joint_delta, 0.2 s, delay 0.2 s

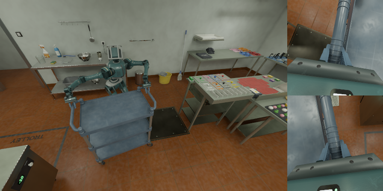R joints 104 128 -89 78 -89 72 -22, 144 -779 914, 44 -24 -86, -49 -87 -1, 31. L joints 105 16 -112 77 -88 51 34, 612 11 910, 43 -25 -87, -50 -87 0, 31. Torso joints 311. Base. Camera 1317 -993 1882, -47 61 -64, 78 63 3

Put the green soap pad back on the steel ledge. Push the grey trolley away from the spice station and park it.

R501503500499497497501469 L498501503495505501483469 B387429501
